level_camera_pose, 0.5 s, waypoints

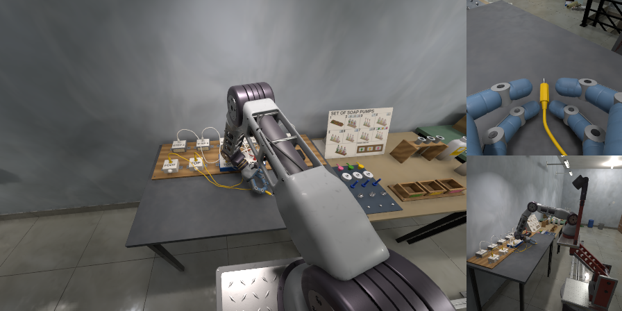R 162 661 435, 70 50 -52, -60 0 -80, 22, tips 18 -19 131, 18 19 130, -18 13 146, -18 -14 146. Base. Head -6 45. Camera 692, 0 70 71, 100 0 0
R540665359570550448440500420022t500500500i500500500m500500500r500500500 B500500500 E500500

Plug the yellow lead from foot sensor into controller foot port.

R541666358570550448441500420022m500498501r500504501
